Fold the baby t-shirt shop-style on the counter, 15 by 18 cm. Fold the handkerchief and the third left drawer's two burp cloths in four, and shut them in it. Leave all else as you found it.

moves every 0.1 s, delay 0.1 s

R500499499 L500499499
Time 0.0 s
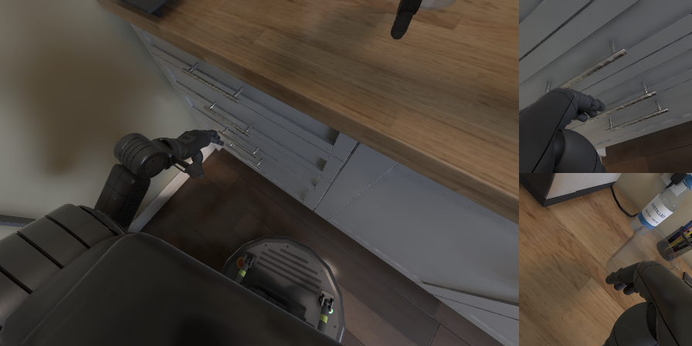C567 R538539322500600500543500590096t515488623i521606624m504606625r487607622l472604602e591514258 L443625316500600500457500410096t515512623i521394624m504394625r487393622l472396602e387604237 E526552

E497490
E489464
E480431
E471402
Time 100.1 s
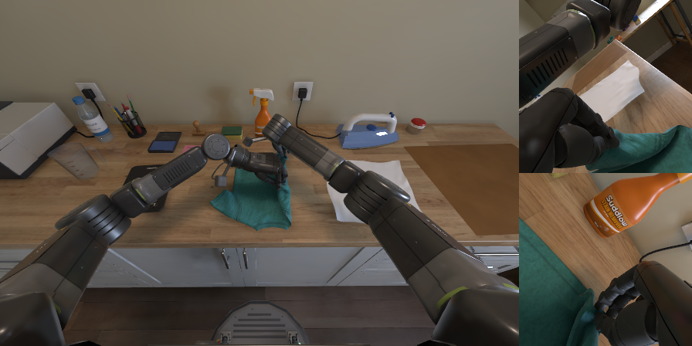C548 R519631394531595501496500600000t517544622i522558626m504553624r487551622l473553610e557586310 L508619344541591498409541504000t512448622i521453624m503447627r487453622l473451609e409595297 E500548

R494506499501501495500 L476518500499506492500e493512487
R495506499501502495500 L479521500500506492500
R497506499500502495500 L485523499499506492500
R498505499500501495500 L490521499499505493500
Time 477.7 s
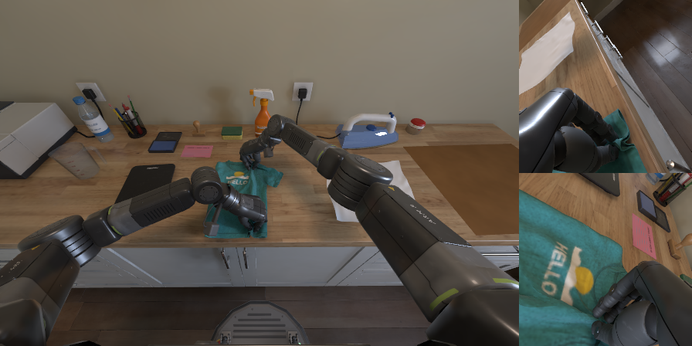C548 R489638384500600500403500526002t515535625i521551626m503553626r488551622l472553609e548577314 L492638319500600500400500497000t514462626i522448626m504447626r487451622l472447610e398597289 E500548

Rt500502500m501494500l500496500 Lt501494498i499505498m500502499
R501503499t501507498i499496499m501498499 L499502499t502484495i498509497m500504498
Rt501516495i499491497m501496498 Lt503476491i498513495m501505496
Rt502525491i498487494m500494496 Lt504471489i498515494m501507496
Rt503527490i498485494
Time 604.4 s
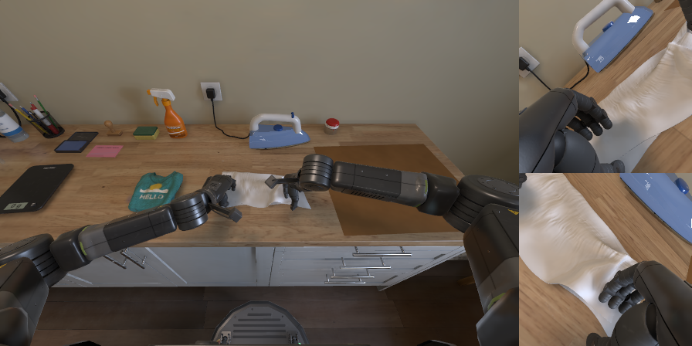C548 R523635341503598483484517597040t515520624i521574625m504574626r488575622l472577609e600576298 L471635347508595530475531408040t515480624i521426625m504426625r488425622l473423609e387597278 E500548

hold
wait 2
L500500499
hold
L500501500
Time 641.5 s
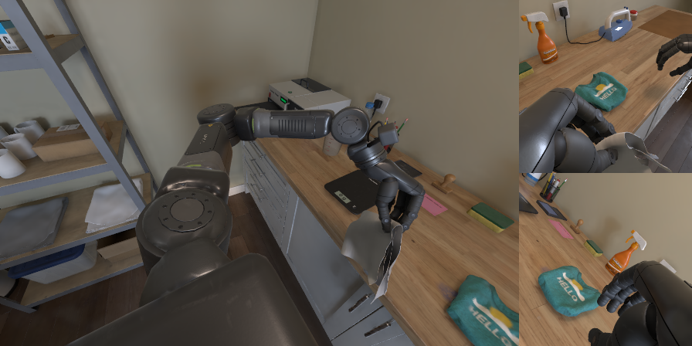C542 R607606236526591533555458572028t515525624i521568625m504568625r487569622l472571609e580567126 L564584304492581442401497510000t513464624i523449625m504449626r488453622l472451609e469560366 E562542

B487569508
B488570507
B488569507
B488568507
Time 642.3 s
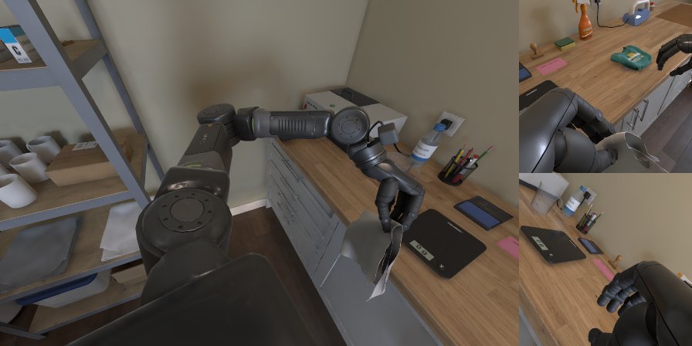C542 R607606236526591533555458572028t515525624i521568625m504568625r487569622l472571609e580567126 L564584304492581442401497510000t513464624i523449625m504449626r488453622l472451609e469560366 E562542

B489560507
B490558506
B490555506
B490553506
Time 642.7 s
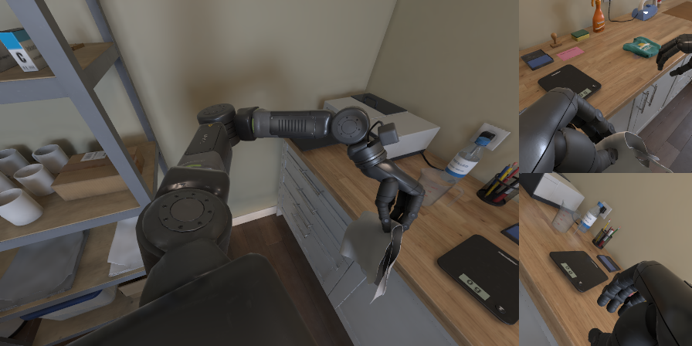C542 R607606236526591533555458572028t515525624i521568625m504568625r487569622l472571609e581567125 L564584304492581442401497510000t513464624i523449625m504449626r488453622l472451609e470560365 E562542

B491551506
B492548505
B492544505
B492541504
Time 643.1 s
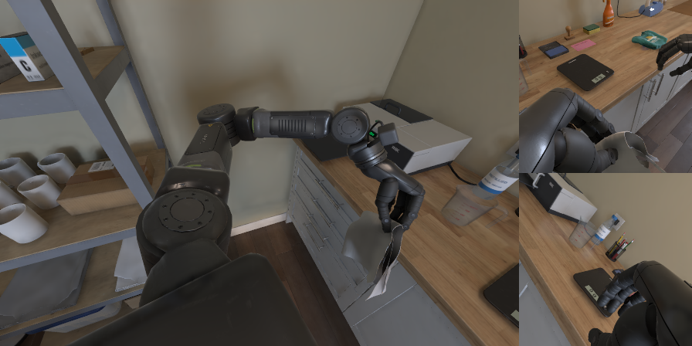C542 R607606235526591533555458572028t515525624i521568625m504568625r487569622l472571609e581567124 L564584304492581442401497510000t513464624i523449625m504449626r488453622l472451609e471560364 E562542

B493539504
B494535504
B495530504
B495527503
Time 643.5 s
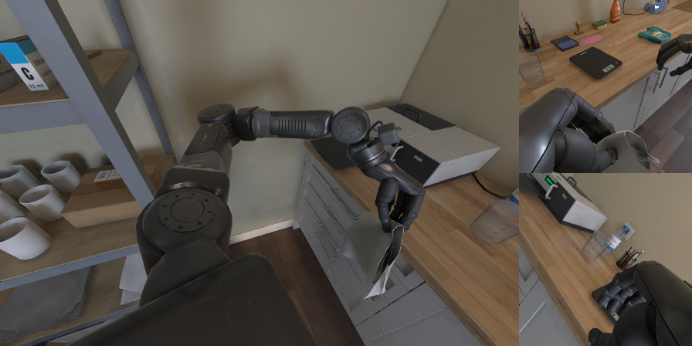C542 R607606235526591533555458572028t515525624i521568625m504568625r487569622l472571609e582567124 L564584304492581442401497510000t513464624i523449625m504449626r488453622l472451609e471560364 E562542

B496523502
B497519502
B497515502
B498511501
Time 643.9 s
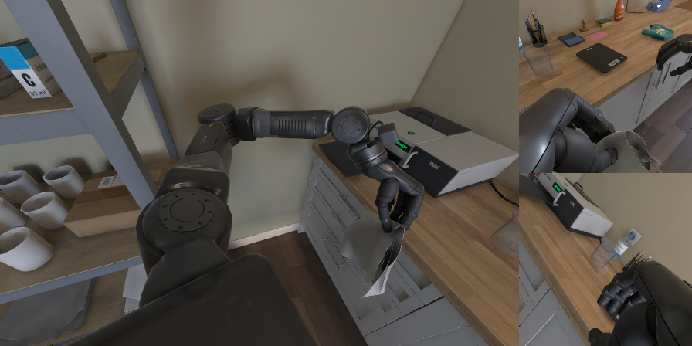C542 R607606235526591533555458572028t515525624i521568625m504568625r487569622l472571609e582567123 L564584304492581442401497510000t513464624i523449625m504449626r488453622l472451609e472560363 E562542

B499507500
hold
hold
hold
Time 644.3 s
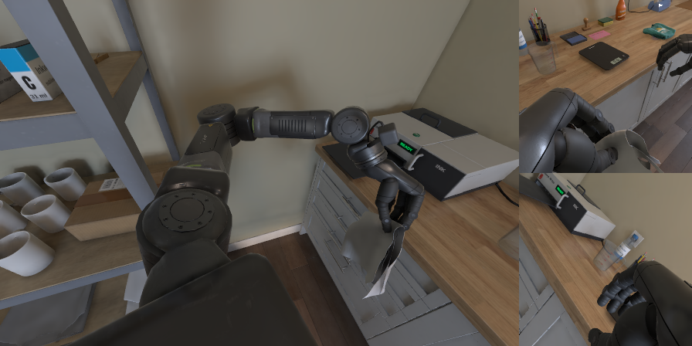C542 R607606235526591533555458572028t515525624i521568625m504568625r487569622l472571609e582567122 L564584304492581442401497510000t513464624i523449625m504449626r488453622l472451609e472560362 E562542

hold
hold
hold
hold
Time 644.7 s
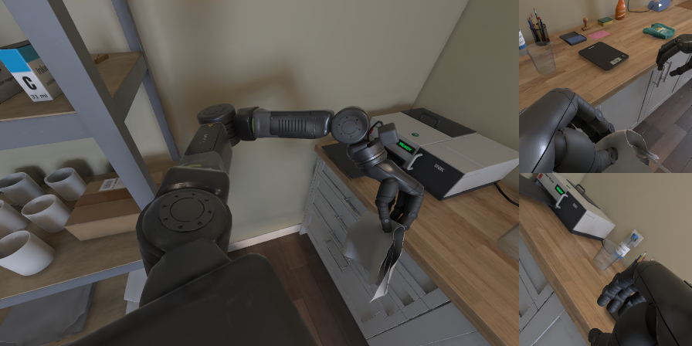C542 R607606236526591533555458572028t515525624i521568625m504568625r487569622l472571609e582567123 L564584304492581442401497510000t513464624i523449625m504449626r488453622l472451609e472560363 E562542

hold
E487503
E459509
E426515
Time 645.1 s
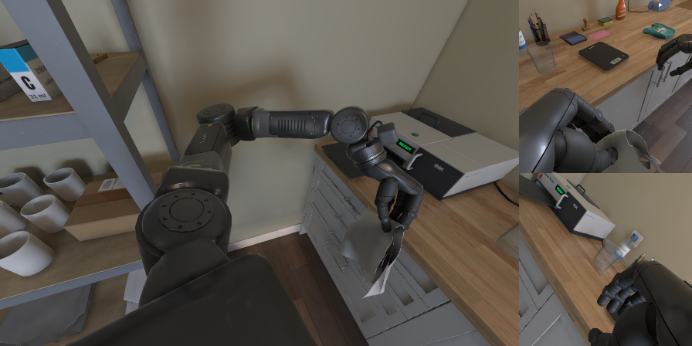C542 R606606239525591534553458574028t515525624i521568625m504568625r487569622l472571609e585567125 L561584306493581442400497507000t513464624i523449625m504449626r488453622l472451609e468560362 E560542

E398521
E385523
E389522
E412517
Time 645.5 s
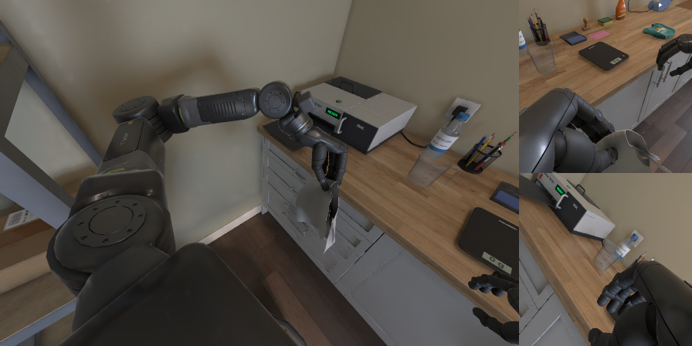C547 R593604284509591541518458589028t515525624i521568625m504568625r487569622l472571609e620565172 L525582326518581445406497466000t513464624i523449625m504449626r488453622l472451609e417559340 E536547

E447511
hold
hold
hold
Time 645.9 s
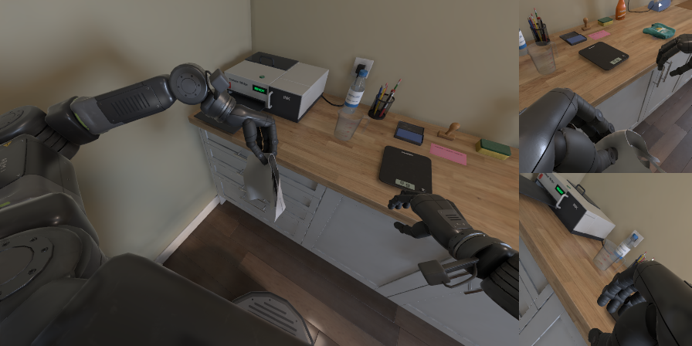C550 R578604306499591542497458591028t515525624i521568625m504568625r487569622l472571609e630564203 L501581331530581450417497445000t513464624i523449625m504449626r488453622l472451609e393558318 E522550

hold
hold
hold
L500499506500498500500
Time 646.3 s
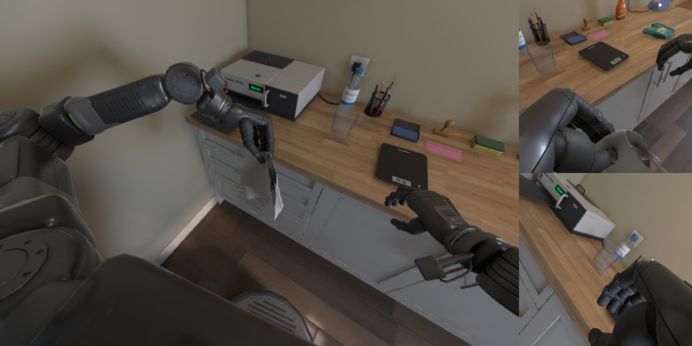C550 R577603306499591542496458591028t515525624i521568625m504568625r487569622l472571609e630564204 L501581331531581451417497444000t513464624i523449625m504449626r488453622l472451609e392558318 E522550

L500499514500495500500
L500499524500492500500
L501499531500489500500
L501500537500487500500
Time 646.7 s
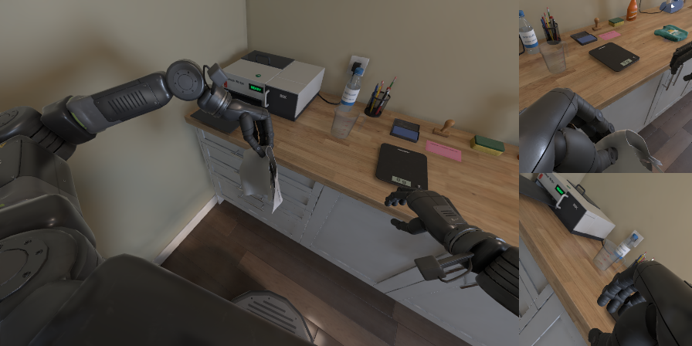C550 R577603306499591542496458591028t515525624i521568625m504568625r487569622l472571609e631564204 L501581340535581454423497436000t513464624i523449625m504449626r488453622l472451609e393558319 E522550

L502500540500486500500
L503499542500485500500
L505499542501485500500
L506499541501484500500
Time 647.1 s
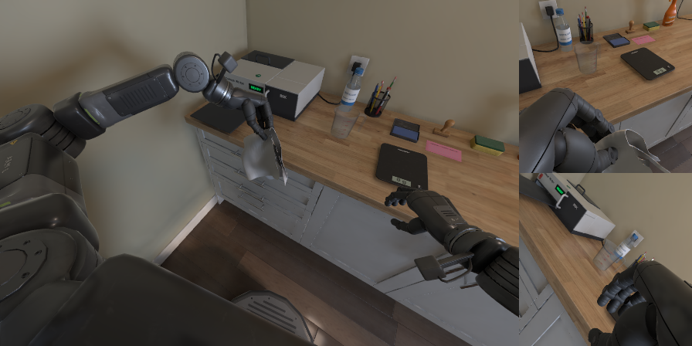C550 R577603306499591542496458591028t515525624i521568625m504568625r487569622l472571609e630564204 L503581357544581462437497422000t513464624i523449625m504449626r488453622l472451609e397558322 E522550

L508500540500484500500e513496510
L511499540500484500500
L513499539501484500500
L516499537501484500500
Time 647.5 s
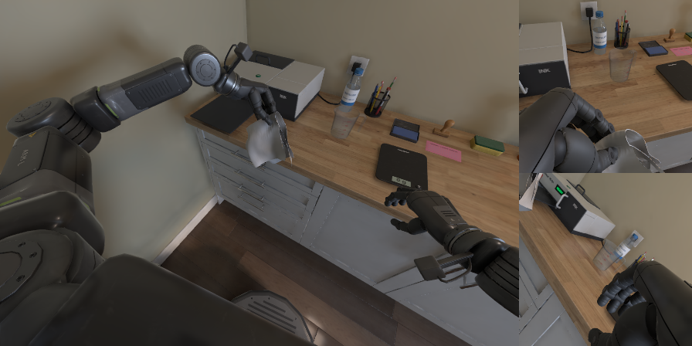C550 R577604306499591542496458591028t515525624i521568625m504568625r487569622l472571609e630564204 L507581374551581472456497410000t514463624i523449625m504449626r488453622l472451609e404557327 E522550

L519499535501484500500
L521500533503484500500
L522502532505485500500
L523503532506485499500
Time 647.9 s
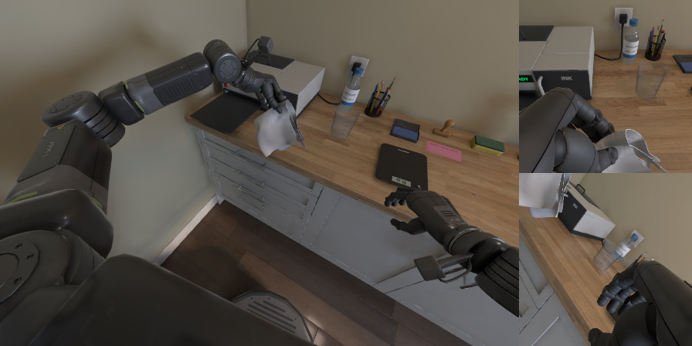C550 R577604306499591542496458591028t515525624i521568625m504568625r487569622l472571609e630564204 L515582388556582486476500403000t514464624i523449625m504449626r488453622l472451609e415557332 E522550

L523505532507485499500e531500512
L523507532507485500500
L523508532507485500500
L523510532506485500500
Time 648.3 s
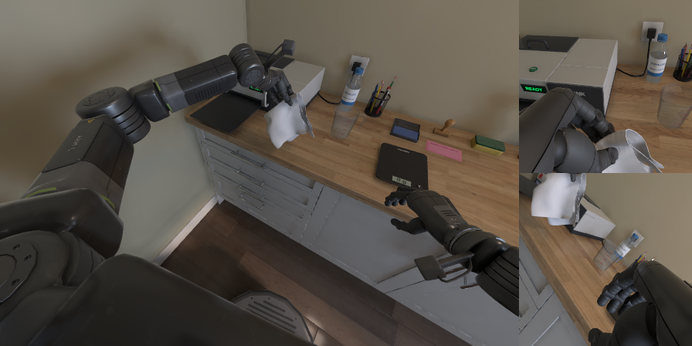C550 R577603306499591542496458591028t515525624i521568625m504568625r487569622l472571609e630564204 L525584402557582505496509400000t514464624i523449625m504449626r488453622l472451609e428558336 E522550

L522511531506485500500
L521511529505486500500
L519510525505488499500
L514507520504491499500e531503501
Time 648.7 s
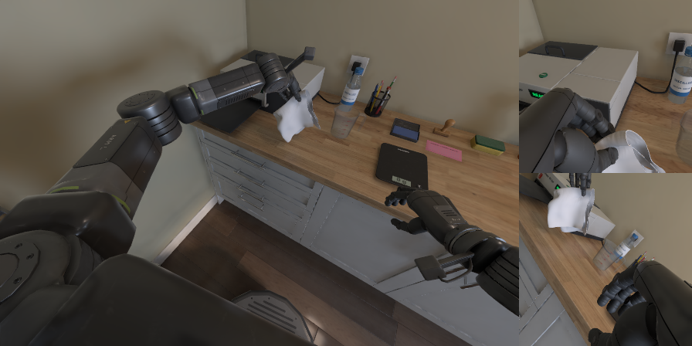C550 R577603306499591542496458591028t515525624i521568625m504568625r487569622l472571609e630564204 L534589415555581521515515402000t514464624i523449625m504449626r488453622l472451609e443561338 E522550

L509505514503493500500e524501500
L504502508502496500500e514499500
L501501502
hold
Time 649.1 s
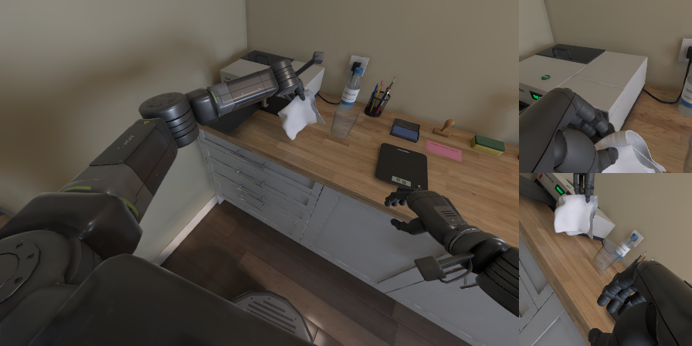C550 R577604306499591542496458591028t515525624i521568625m504568625r487569622l472571609e630564204 L536591420554580527521518404000t514464624i523449625m504449626r488453622l472451609e450561338 E522550

hold
hold
hold
hold
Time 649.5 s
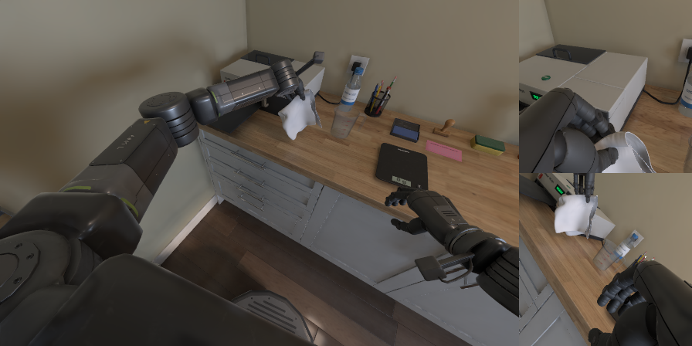C550 R577603306499591542496458591028t515525624i521568625m504568625r487569622l472571609e630564204 L537590419554580527521518404000t514464624i523449625m504449626r488453622l472451609e450561338 E522550

L498498499
hold
hold
hold
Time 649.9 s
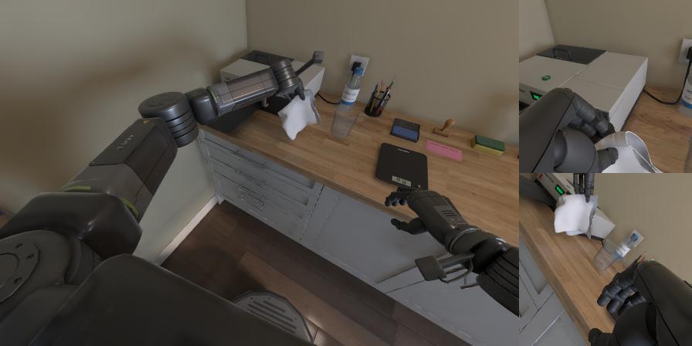C550 R577603306499591542496458591028t515525624i521568625m504568625r487569622l472571609e630564204 L536590419554580527521518404000t514464624i523449625m504449626r488453622l472451609e449561338 E522550

hold
hold
hold
hold
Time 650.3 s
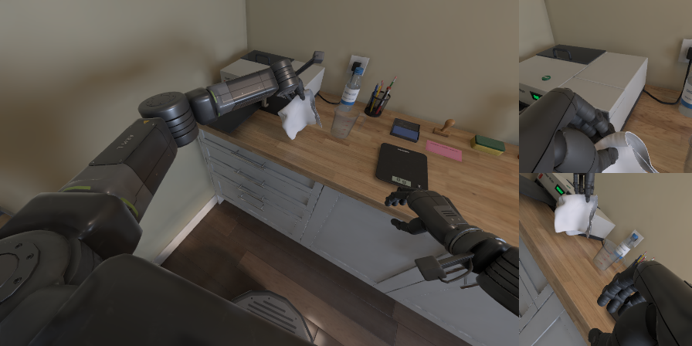C550 R577603306499591542496458591028t515525624i521568625m504568625r487569622l472571609e630564204 L536590419554580527521518404000t514464624i523449625m504449626r488453622l472451609e449561338 E522550

hold
hold
hold
hold
hold
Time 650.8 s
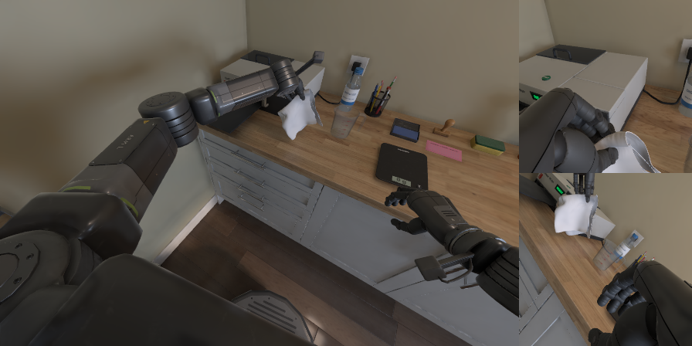C550 R577603306499591542496458591028t515525624i521568625m504568625r487569622l472571609e630564204 L536590419554580527521518404000t514464624i523449625m504449626r488453622l472451609e449561338 E522550

L498500499501500500500
L498501499503500501500
L499502498505500501500
L499503498507501502500
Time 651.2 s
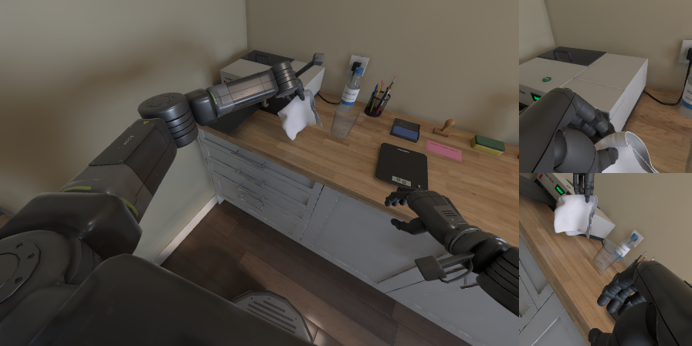C550 R577603306499591542496458591028t515525624i521568625m504568625r487569622l472571609e630564204 L536591419553579529520522405000t514464624i523449625m504449626r488453622l472451609e449562338 E522550

L499505498508501502500
L499507497509501502500
L499508496509501502500
L499509495509501503500
